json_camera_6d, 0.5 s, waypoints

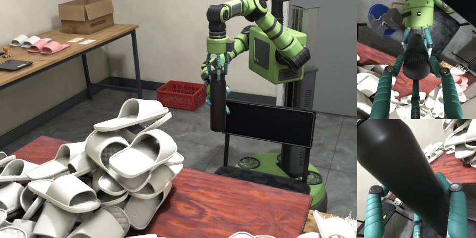R 173 -63 1558, 9 43 -90, -99 8 -6, 86. L 153 -175 1526, 5 90 44, 87 -25 42, 60. Camera 826, -6 -90 -43
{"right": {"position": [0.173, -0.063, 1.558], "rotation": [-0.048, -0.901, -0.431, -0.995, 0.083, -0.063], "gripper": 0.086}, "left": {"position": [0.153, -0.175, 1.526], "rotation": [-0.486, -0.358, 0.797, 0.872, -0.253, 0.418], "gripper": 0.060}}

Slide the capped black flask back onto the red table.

{"right": {"position": [0.176, -0.066, 1.560], "rotation": [-0.057, -0.899, -0.435, -0.992, 0.099, -0.075], "gripper": 0.072}, "left": {"position": [0.154, -0.176, 1.526], "rotation": [-0.475, -0.369, 0.799, 0.879, -0.243, 0.411], "gripper": 0.092}}
